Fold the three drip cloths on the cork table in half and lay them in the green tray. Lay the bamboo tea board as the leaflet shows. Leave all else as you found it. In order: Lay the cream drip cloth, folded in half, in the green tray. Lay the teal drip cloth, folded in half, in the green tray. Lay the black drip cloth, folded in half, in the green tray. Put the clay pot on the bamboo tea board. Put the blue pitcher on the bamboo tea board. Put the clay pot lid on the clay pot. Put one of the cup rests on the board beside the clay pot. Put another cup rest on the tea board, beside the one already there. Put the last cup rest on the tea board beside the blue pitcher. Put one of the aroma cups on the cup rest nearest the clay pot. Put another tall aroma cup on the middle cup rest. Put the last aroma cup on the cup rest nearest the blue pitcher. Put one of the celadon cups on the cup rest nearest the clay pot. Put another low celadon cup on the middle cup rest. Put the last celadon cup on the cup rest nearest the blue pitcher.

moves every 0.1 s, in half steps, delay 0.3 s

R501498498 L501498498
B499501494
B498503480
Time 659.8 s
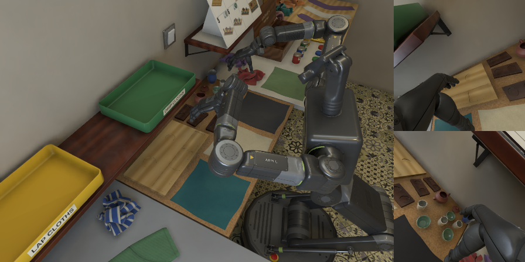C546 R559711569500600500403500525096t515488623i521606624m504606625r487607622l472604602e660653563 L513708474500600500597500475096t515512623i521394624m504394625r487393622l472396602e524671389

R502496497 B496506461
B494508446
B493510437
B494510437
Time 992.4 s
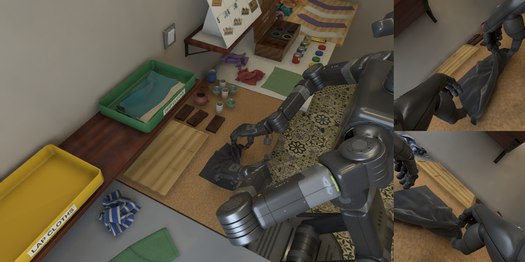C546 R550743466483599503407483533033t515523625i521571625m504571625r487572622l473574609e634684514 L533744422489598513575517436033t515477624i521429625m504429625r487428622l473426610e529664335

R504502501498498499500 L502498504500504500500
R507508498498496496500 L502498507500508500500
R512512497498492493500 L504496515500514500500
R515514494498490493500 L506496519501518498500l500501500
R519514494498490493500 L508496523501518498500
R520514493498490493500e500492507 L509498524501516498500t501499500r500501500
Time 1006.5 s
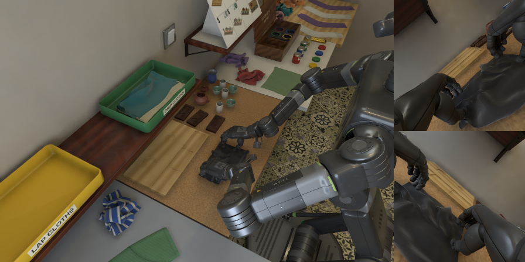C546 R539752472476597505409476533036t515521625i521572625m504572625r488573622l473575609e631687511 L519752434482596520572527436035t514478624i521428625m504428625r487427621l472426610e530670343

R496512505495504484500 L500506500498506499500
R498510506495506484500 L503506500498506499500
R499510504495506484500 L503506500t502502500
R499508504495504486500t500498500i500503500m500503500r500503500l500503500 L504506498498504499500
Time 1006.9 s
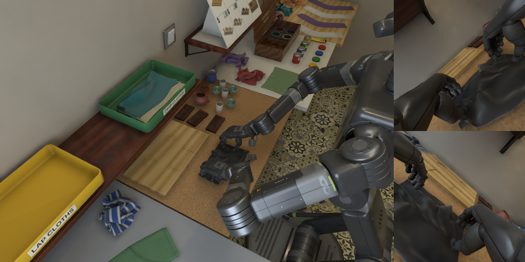C546 R539752472487599502408487537036t514521625i521572625m504572625r488573622l473575609e628685510 L519752434484597520570525433035t514477625i521428625m504428625r487427621l472426610e529669343

R500506503496504492500t500497500 L508504496
R504506501t500496500l500502500 L512504494500502500500t502503500
R508504499t500493500i500504500m500504500r500504499l500503500e499498502 L516504492t502504500e501502496
R511504498i500502500m500503500r500502500l500502500 L520504490t502506500
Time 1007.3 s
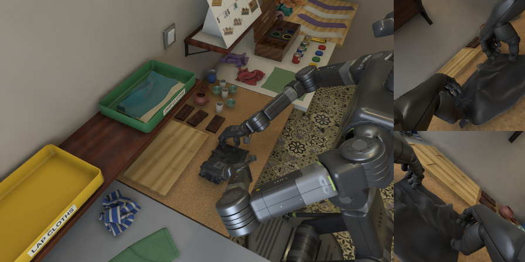C546 R539753472497600498408498540037t514521624i521573625m504574625r488574622l473577609e624684510 L519752434485597519568524431034t514476624i521428625m504428625r487427621l472426610e529668343

R512504497501500498500t501488500i500506500m501507500r500505500l500505500 L521502488t502507501
R514504495501502498500t500491500i500502500m501504500r500502500l500502500 L522502487t501508501
R515504494t500486500i500506500m501509500r500506500l500505500 L522502487
R512504494t500490500i500502500m500505500r500502500l500502500 L522502487t500508501
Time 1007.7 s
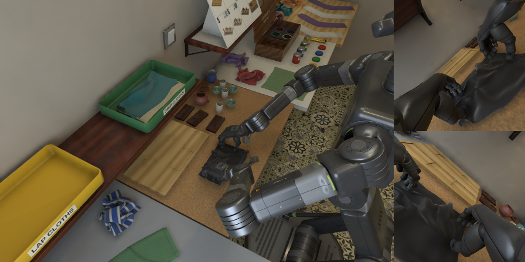C546 R539753472497600498409499541043t515519624i521577625m504577625r488578622l473580609e624683510 L522752433485597519568525431033t516475623i521428625m504428625r487427621l472426610e529668342

R512504494t500486499i500507500m500509499r500507500l501504500 L521502488t500508502
R512504494t500491499i500503500m500505500r500503500l500503500 L521502488t500508502
R514504495t500487499i500507500m500509500r500507500l500504500 L521504488t500508501
R512502497t500489499i500505500m500508500r500505500l500506499 L520504487t500508501
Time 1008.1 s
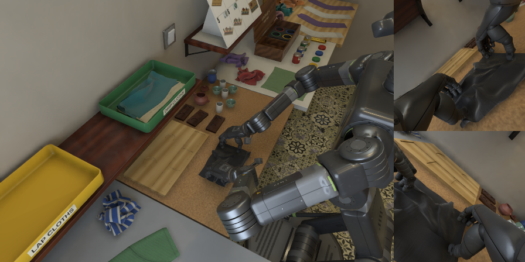C546 R541753471498600498409499542059t515509624i521582625m504584625r488583622l472584610e624683510 L525752431485597519568525431034t516477624i521428625m504428625r487427621l472426610e530669340

R512502497t501488499i500507500m500510500r500507500l500506498 L521504488t500509501
R511502496500502500500t501491499i500505500m499509500r500505500l500505498 L520504487e501502496
R510502497t501493500i500505500m499510500r500506500l499506498 L520504487t500509501
R510502497t500495500i500505500m499509500r500505500l499506498 L520506487
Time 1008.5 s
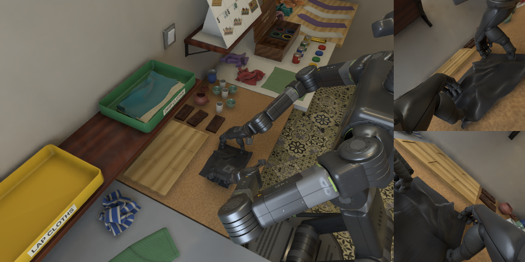C546 R543754471498600498409499542079t515497623i521589626m504593625r488590622l473591609e625684510 L528752429485597519568525431035t515478624i521428625m504428625r487427621l472426610e530669339

R510502497t500496500i500505500m500509500r500505500l500506497 L520506487
R510502497t500497499i500505500m500509499r500505500l500505498 L520506487
R510502497i500505500m500509499r500505500l500505498 L520506487
R510502497t500498499i500505499m500508499r500505500l499505497 L521506488
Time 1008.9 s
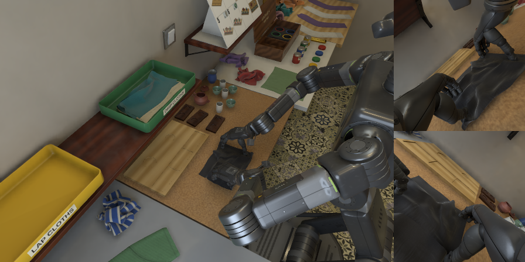C546 R544754470498600498410499543095t516489623i521597626m504601625r488597622l472597606e626685510 L531752427485597520568525431036t515478625i521428625m504428625r487427621l472426610e531670338

R508500496r500504500l500503498 L518506489
R507500498t499500500i500502499m500502500l500503498 L517506490
R506500499t500501500i500502499r500502500l500504498 L514506491t501509500
R506500499t500502501i500501500m500499501l499504498
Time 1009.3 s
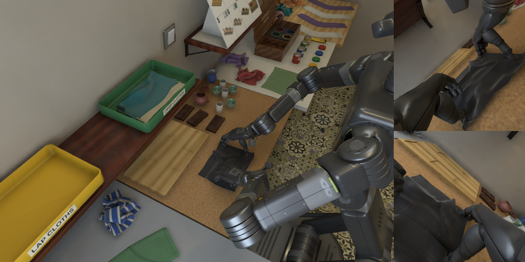C546 R545754469498600498410499543096t516487622i521603625m504610624r488603622l472600605e627685510 L534752425485597520568525431036t514478625i521428625m504428625r487427621l472426610e531670336

Rt500503501i500501500m500498501 L508506493
Rm500496501
Rt500503500m500495501 Lt501509501
Rm500494501 L505504496t501509501
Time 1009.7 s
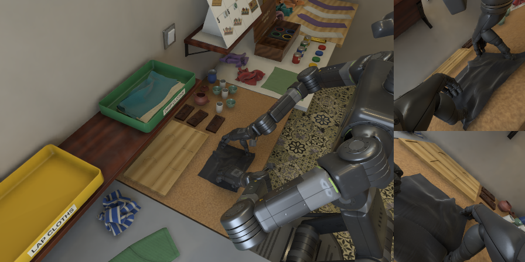C546 R546754469498600498410499543096t516488623i521606624m504612624r488606622l472603603e627685511 L536752425485597520568525431036t515479624i521428625m504428625r487427621l472426610e532671336

Rt499504501
Rm500494502
hold
Rt500502500m500494501
hold
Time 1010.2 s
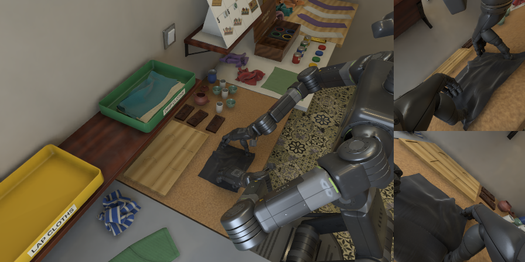C546 R546754469498600498410499543096t516490623i521605625m504609625r488606622l472604603e627685511 L536752424485597520568525431037t515480624i521428625m504428625r487427621l472426610e532671335

Rm501494501 Lt501508501
hold
Lt502507501
Rm500495501
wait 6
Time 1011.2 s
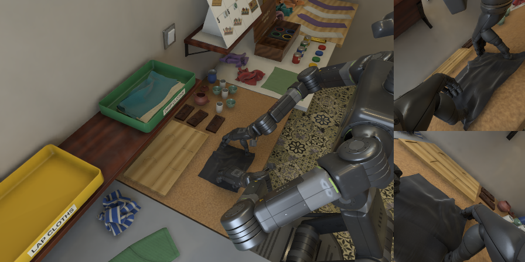C546 R546754469497600498410498543096t515492623i521605625m504604625r488606622l472604603e627685511 L536752424485597519568525431037t515479624i521428625m504428625r487427621l472426610e532671335

Lt501507501
hold
Rt500502500m500495500
Lt501506501
Rt500502501
Rm500497501
Rm500498501
Rt500501500
hold
Rm500499501
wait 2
Rm500499500
hold
Rm501500500
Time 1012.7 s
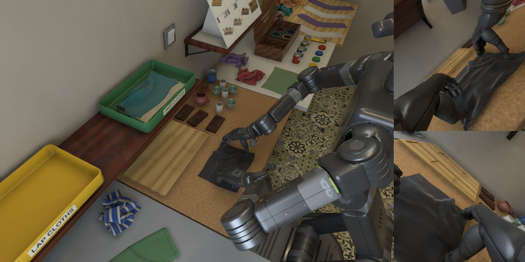C546 R546753469497600498410498543096t515493623i521605625m504604626r488606622l472604603e627685511 L536752424485597519568525431036t515479625i521428625m504428625r487427621l472426610e532671335

Rm500500501
Rm500501500
hold
hold
R500502500
hold
hold
hold
hold
Rt501500500m500501500
hold
hold
hold
Rm500502501
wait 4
Rm501502499
hold
hold
hold
R500502500498500499500m500501500
hold
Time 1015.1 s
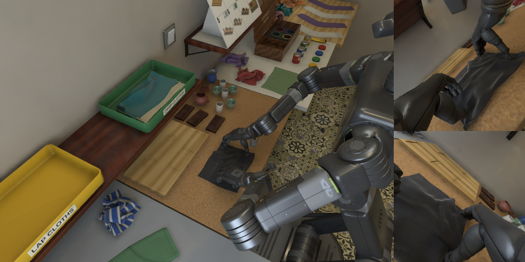C546 R546754469498600498410499543096t516493623i521605625m504606625r488606622l472604603e627685511 L536752424485597519568525431036t515479625i521428625m504428625r487427621l472426610e532671335

hold
hold
hold
Lt501507500
hold
hold
Rm500500501
Lt501506501
hold
hold
hold
Rt501500500 Lt501506501
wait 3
Lt501506501
Rm499500500
hold
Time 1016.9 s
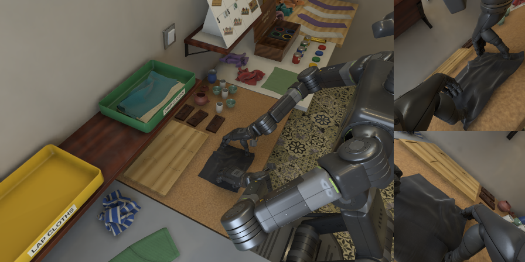C546 R546754469498600498410499543096t516493623i521605625m504606625r488606622l472604603e627685511 L536752424485597519568525431036t515479624i521428625m504428625r487427621l472426610e532671335

hold
hold
hold
hold
hold
Rm501500500
hold
hold
hold
hold
Rt499500500
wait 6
Rm500499501
hold
R502500501500500500500t500501500i500499500m500498500r500499500 Li500499500m500499500l500499500
R503500500502500504500m500498500
R504496498504500508500t500503501i500498501m500495500r500497500l500498501 L501504498500496500500t501508500i500498500m500498500r500498500l500498500
R508492496506500512500t499503501 L501504498500494500500
R511492496506500515500t499503502i500499499m500496500r500497499l500497501 L500504500500492500500t501509500i500498500m500498500r500498500l500498500
R511496496505498514500i500498500r500497499l500498501 L501504498498494499500t501509500
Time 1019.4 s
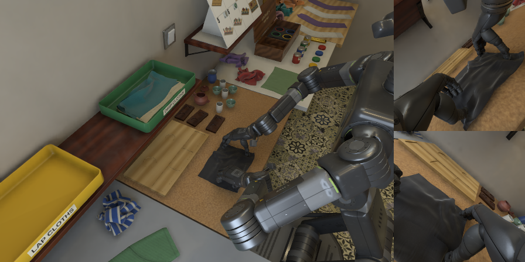C546 R546754469497600499410498543095t516493623i521601626m504605625r488605622l472604603e628685511 L536752424485597519568525431037t515479624i521427625m504427625r487427621l472425610e532671335

R511498496504498511500t499503501i500497500m500496500r500497500l500500501 L501504498498494499500t501509500r500499500l500498500
R511502496504498508500i500499500m500499500r500494500l500497502e507500500 L503504500498496499500i500499500
R511502496504498505500t500510501i500495501m500498500l501495502e506500502 L503504500498498499500t501508501m500499500r500499500
R511504496502498504500t500500499i500497500m500496500l500499500 L503504500497498498500
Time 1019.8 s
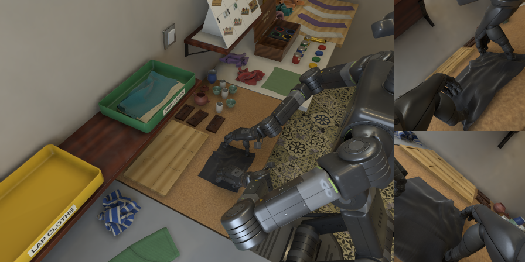C546 R547752468488599502410489543088t515496625i521599626m504600625r488601621l472600604e631687511 L535752424484597519571524434041t515481624i521425625m504425625r487425621l472423610e532672336

R512506497502498504500t500500499i500497500m500495500r500495500l500497501 L500504500i500499500m500499500r500498500l500499500
R512506497504498505500t500499499i500498499m500495500r500495500l500497502 L500504500498498496500t501507501e497496508
R514506495504496505500t500501499i500494499m500495500r500495500l500492504 Lt501507501i500499500m500499500
R512506494t499502500i500496500m500495500r500495500 L501506498497498498500
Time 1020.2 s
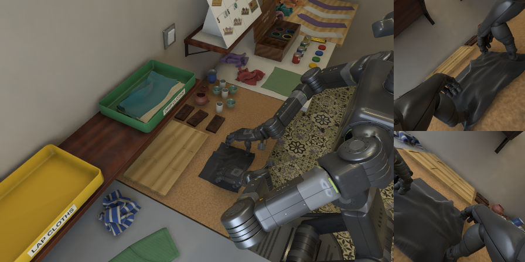C546 R549751467485599504410485541079t515502626i521595626m504597625r488595621l472596606e632687511 L535752424485597517572523435044t515483624i521424625m504424625r487424621l472422610e532672337

R512506494502498504500t499502500i500495500m500495500r500495500l500492502 Lt501507500i500499500m500499500l500499499
R512506494501498506500t499503500i500494500m500495500r500495500l500496500 L503506500497498498500
R512506497501498506500t500502500i500491500m500495500r500495500l500498499 Li500499500m500499500r501499500l500498500
R511506496502498504500t500502500i500495500m500495500r500495500
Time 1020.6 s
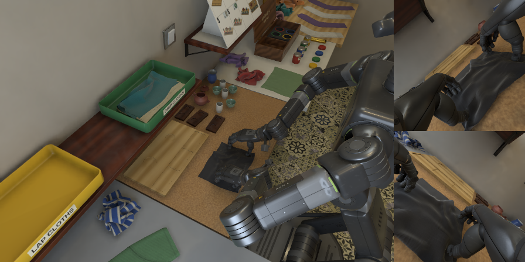C546 R551751466482598505410482539067t516508625i521590625m504590625r488589621l472590609e634687511 L535752425486598516574521435046t515484625i521423625m504423625r487422621l472421610e531671338

R510506497504498505500t500503500i500495500m500495500r500495500l500497499 L501504498500498497500t501508500i500499500m500499500r500498500
R508506496504496505500t500503500i500495500m500495500r500495500 L501506498498498496500
R507506498t500503500m500495500r500495500l500495500 L500506500496498495500i500499500m500499500
R504506501500498497500t500502500i500495500m500495500r500495500 L503506500495498496500t500507501
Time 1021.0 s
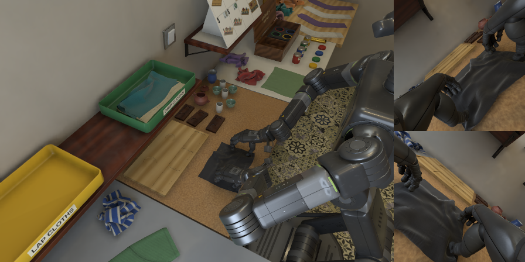C546 R552751465480598505410479538054t515514624i521582625m504584625r488583621l473584610e635688511 L535752425487598514574519436048t515485624i521423625m504422625r488422621l472419609e531671339

R502506501496498492500t500502500i500495500m500495500r500496500l500497500 L502506501495498494500t500506501
R499508502495498486500t500501500i500498500m500499500r500495500l500495500 L502506501493500492500
R499508502494498485500t500510498i500494499m500497499r500495500l500494500 L500508500492500491500i500499500
R499508502495500484500t499501501i500498500m500497500r500498500l500498500 L500508500492498491500
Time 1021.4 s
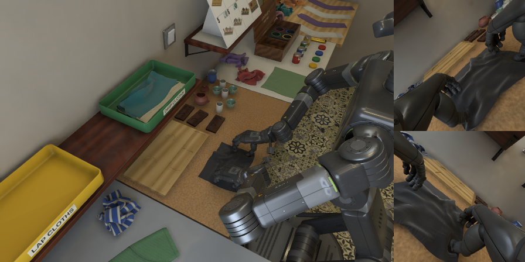C546 R554752465479598506409478536043t515520624i521577625m504578625r488577621l473579609e636688511 L534752425490599512576516437050t515486624i521422625m504421625r487421621l472419609e531670339

R499508502495500484500t500506499i500495499r500497500l500496500 L501508498493498490500
R496508502495498484500t501517496i500490498m500494499r500496500l500496500 L501508498493498490500
R499506502495498486500r500497500e484488505 L501508498492500491500t501508500i500497500m500497500r500497500l500497500
R502504501496502492500t501506499i500498500m500498499r500501500l500501500
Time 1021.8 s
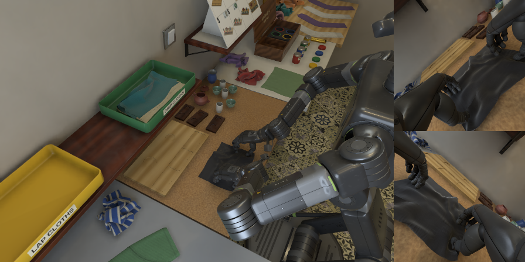C546 R554753464488599501407489536033t515524623i521571625m504574625r488571621l472574609e634687512 L534752425495600507577509437051t515487625i521421625m504421625r487420621l472419609e529669341

R504500498t499486503i500510502m500505501r500507500l500507500 L505506496t501511499i500496500m500495500r500495500l501496500
R508500496498504499500t499478504i500515502m499508501r500509500l500509500 L509504492500498500500l501497500
R509500494500504500500t499483503i501509501m499505502r500504500l500504500 L512504491t501511499i500495500m500495500r500495500
R512502494500504500500t499481502i501510500m499509501r500506500l500506500 L510502493500498500500t501509499m500497500l500498500
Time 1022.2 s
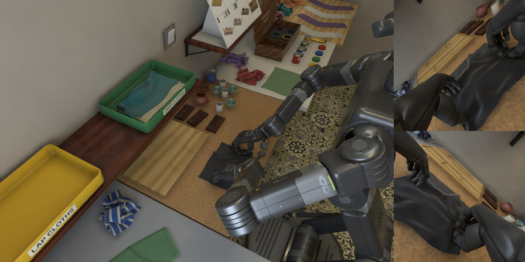C546 R554754465498600498407498536012t516538620i521563623m505569624r488569621l472571609e631685513 L534753425501600503577501437055t515488625i521419625m504419625r487418621l472416609e528667343

R513504492500504500500t500486501i500502500m500504501r500502500l500502500 L510502493t501509499i500495500m500496500r500496500l500498500
R512504494t500480500i500507500m500510500r500507500l501506500 L510502493m500497500l500498500e500498500
R512504494501502498500t500486500i500501500m500504500r500502500l500502500 L508502493t500506500i499496500m500495500r500496500l500495498
R512504494501502498500t501482499i500507500m500509499r500507500l500507500 L506502495t500503500m500496500
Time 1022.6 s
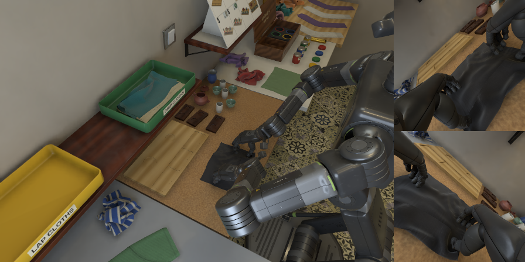C546 R555753464498600498408499538039t515522624i521576625m504576625r488576621l472579610e632685512 L535753425501600503578501438068t515497624i522414625m504414625r487413621l473413609e529668342

R512504494500502500500i500504500m500506500r500504500l500504500 L506502495t500504500i500495500m500494500r500495500l500494498
R512504494t501484499i500509500m501511500r500509500l500507499 L508502493500498500500t500502500m500494500
R511504496500502500500t500489499l500505498 L506502495t500503500i500496500m501493500r500496500l499494498
R508504496t500490499i500507500m501511500r500507500l500506498 L506502495t499502500
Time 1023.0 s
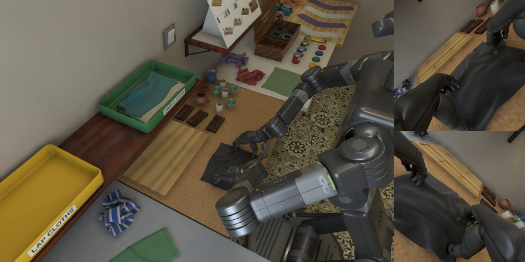C546 R557753463498600498408499540061t515507624i521582625m504584625r488582622l472585610e632686512 L536753424501600503578501438079t516503624i521409625m504409625r487409621l473410609e529667342

R505502496500502500500i500505500m500510500r500505500l500505498 L505502496i500498500m500496500r500497500l500497499
R505502496t500497500m500509500 L505502496m499500500
Rt500501500m500508500 Lt500502500m500502500
Rt500508502i500497500m500500501r500496500l500498501 Lt500501500
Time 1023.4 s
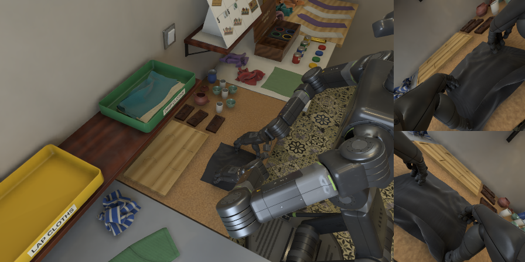C546 R559754462498600498409499541083t515493623i521591625m504592625r488591622l473591609e633687511 L537753423501600503579501438086t516504624i521405625m504402625r487404621l472404607e529668342

R500502500498500499500t500517503i500493501m500495501r500494500l500496501 L502502497m500502500
Rt500525503i499489501m500491501
Rt501526501i499490500m500491500
Rt501520501i500494500 Lt499501500
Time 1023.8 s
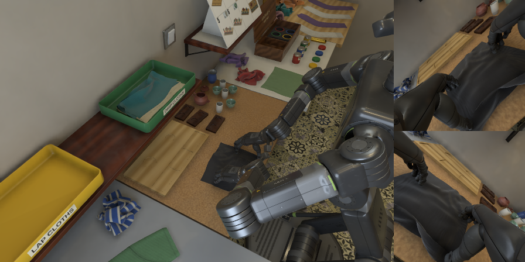C546 R559754462498600498409499541088t515492623i521593625m504597625r488594622l473593608e633687511 L537753423501600503579501438086t515504624i521404625m504402625r487403621l473403606e529668342

Rt501513500m500495500r500497500l500498501
Rt501508499i500499500m500496500r500494500l500495501
Rt501504499i500501499
Rt501503499r500495500l500495500
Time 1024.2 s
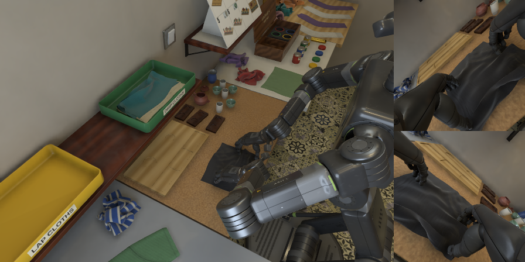C546 R560753461499600497409500541063t515507626i520582626m504589625r488588622l473590609e633687511 L538753423501600503579501438085t515503624i521404625m504403625r487403621l473403606e529668342

Rt500504499i500499499m500496500r500495500l500495500
Rt500503500i500499500m500497500
Rr500496500l500497500
R500498503m500497500l500498500 L501498498
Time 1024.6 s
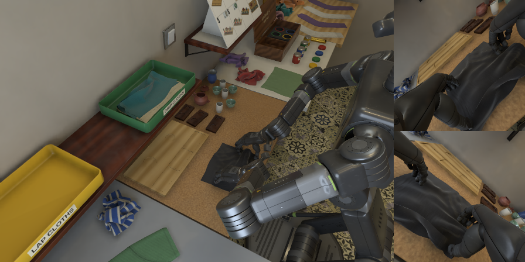C546 R559753461499600497409500541060t515508625i521582625m504586625r488583622l473584610e633687511 L538753423501600503579501438085t515503625i521404625m504403625r487403621l473403606e529668342

R500492503t500502500 L501492498r500501500
R499484502t500499500i500503500m500501500r500503500l500503500 L501484498
R500476500t500494500i500508500m500507500r500511500l500511499 L501478498i500501500l499500500
R501474498t500491500i500512500m500511500r500516500l500513498 L500478500t500499500m500501500
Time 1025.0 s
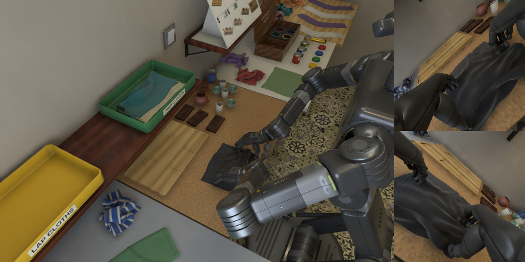C546 R559753462499600498409500541058t515509625i521581625m504584625r488578622l473579610e633687511 L538753423501600503579501438085t515503625i521404625m504403625r487403621l473403606e529668342

R500480500t500499500i500503500m500502500r500506500l500506499 L502482501t500497500i500503500m500503500r500502500l500501501
R500486500t500498500i500502500m500502500r500504500l501502500 L502488501t500496500m500501500r500506500l500503501
R500492500500500503500t500502500i500497500m500497500r500498500l500499501e496494505 L500492500t500487501i500507501m500504500
R502494501t500503500i500498500 Lt500497500i500503500m500504500r500503500
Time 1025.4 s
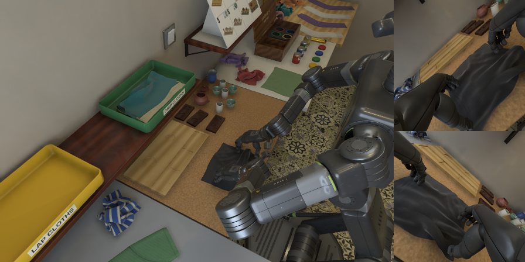C546 R559750462499600498409500541069t515505625i521588625m504589625r488587622l472589609e633686512 L538750422501600503579501438085t515504624i521404625m504403625r487403621l472405607e529666340

R500496500t501511500i500495500m500497500r500495500l500496501 L501496498502498501500t500495500i500504500m500503500r500504500l500503501
R499496502502500501500t500503500m500496500r500496500 L502496497t501486500i500509500m500505500l500502501
R499496502t500505500i500496500m500497500r500494500l500495500 L501496496500498503500t500498500i500503500r500505500l500504501
R499496502502500504500t500515498i500490499m500493499 L498496496t500499499i500503500m500505500l500504501
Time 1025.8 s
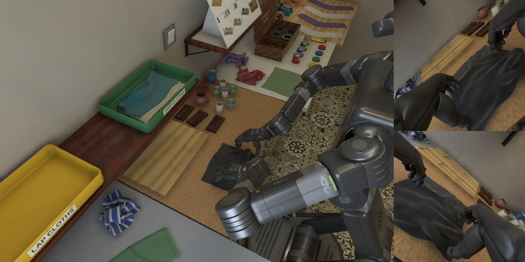C546 R559748462498600498409499541068t515505625i521588625m504588625r488589622l472590609e633685513 L537749422501600503579501438071t515495625i521410626m504407625r487409621l472408608e528666340

R499496502t500503500i500496500m500496500r500496500 L500496497500500503500t500500499i500502500m500502500r500505500l500506500
R499498502t500501500i500497500m500495500r500496500l500497500 L501498496502500501500t501485499i500509500m500504500
R498498503502498501500t500504499i500497500m500499500r500494500l500494500 L501498496502498501500t500498500i500504500m500504500r500504500l500503500
R498496503t501518497i500490499m500496500 L499498494502498501500t500499500i500503500m500505500r500504500l500503500
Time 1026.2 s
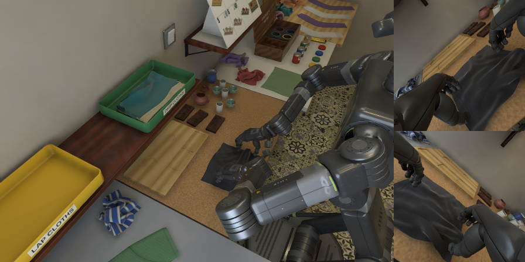C546 R558747462496600499409497541053t515514624i521582625m504584625r488583622l473584609e633685513 L537748422499600503579503439062t515490625i521415626m504412625r487414621l472412609e529666340

R499496502500500503500t500503500i500496500m500496500r500496500l500498500 Lt499500500i500503500m500505500r500505500l500505500
R499498502500500503500t499498501i500497500r500496500l500496500 L500498497502500501500m500505500r500505500
R499498502500500503500t499496502i500497501m500496501r500495500l500496500 L500498497502498501500t500496500i500506500m500505500r500505500l500505500
Rt500501501m500496501r500495500l500496500 L501498496500498503500t500496500m500505500r500505500l500504500
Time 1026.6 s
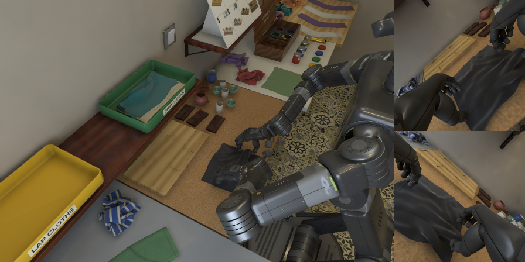C546 R558747463495600500409496541039t516523623i521575625m504579625r488577622l473579609e633685513 L537748421499600504580504440051t515485624i521421626m504417625r487419621l472417609e529666338

R500498500500500503500t500504500i500496500m500495500r500494500l500496500 L501498498500498503500i500505500m500505500r500505500l500505500
Ri500497500m500494500l500495500 Lt500496500m500505500r500504500
R500502500t500503499m500499499 L503502500502500501500t500498500m500501500
R500510500502500501500t501510498i500495499m500498499 L501510498t501490498i500506498m500502499e500502503
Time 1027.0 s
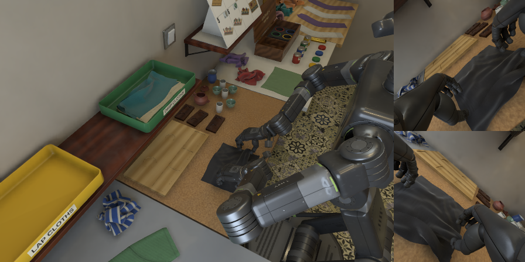C546 R557747463494600500409494541034t515523625i521570626m504574626r488572622l472575609e633685513 L537748421497600505580505441041t515481624i521427626m504423625r487425621l472423609e529666338

R501518498t500501500i500499500m500499500 L501518498t500499500i500500499m500502500e501504506
R503524500t500506499i500496499m500497500 L500518500t500496499i500502499m500502500
R502522501t499495501i500502500 L502518501t499504501i500497501
R502520501 L500516500i500498501
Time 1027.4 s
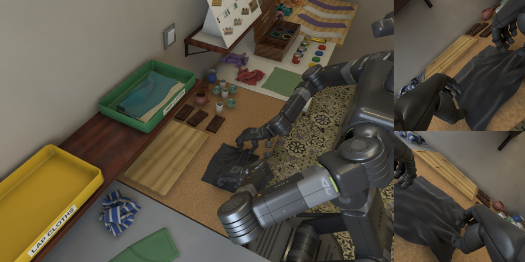C546 R557748463493600500409493541025t515528624i521566625m504570625r488568622l472570609e633685513 L537749420497600506581506441033t515477624i521431625m504427625r487429621l472427609e529667338

R501514498 L500512500
R503510500 L503508500
R503508500 L503506500
Rt501498501
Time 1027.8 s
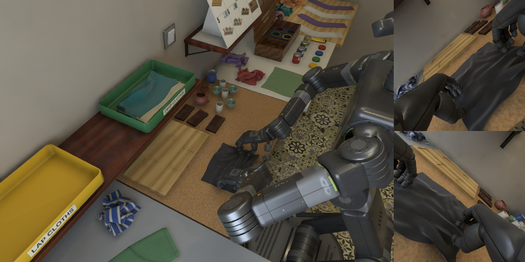C546 R557752463492600501409493540023t515528624i521566625m504567625r488567622l472570609e634687512 L537753420496600506580506441032t515476624i521430625m504429625r487429621l472427609e530669339

R502508501 Lt501501500
Rt501497501
L498506499t502502501
Rt501496501
